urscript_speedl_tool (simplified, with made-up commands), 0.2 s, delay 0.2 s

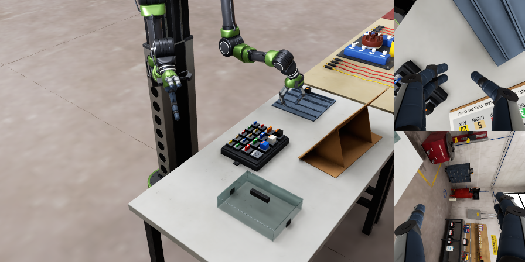R -101 707 1165, 22 17 -96, 4 -99 -17, 126, tips 0 -75 146, 12 74 147, -12 74 147. L 415 1028 1644, -6 100 -1, 100 6 7, 42, tips 0 30 145, 12 -29 147, -12 -29 147. Base. Camera 1966, -2 58 81, 100 4 0

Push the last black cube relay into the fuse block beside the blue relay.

right: speedl(in_tool([0.000, 0.000, 0.000, 0.00, 0.00, 0.00]), a=5)
right: rq_move(0)
right: set_thumb([0.000, 0.000, 0.000])
right: set_index([0.000, 0.000, 0.000])
right: set_middle([0.000, 0.000, 0.000])
left: speedl(in_tool([0.173, 0.166, -0.010, 0.00, -0.02, -0.60]), a=5)
left: rq_move(170)
left: set_thumb([0.000, 0.000, 0.000])
left: set_index([0.000, 0.000, 0.000])
left: set_middle([0.000, 0.000, 0.000])
set_base([0.000, 0.000, 0.00])
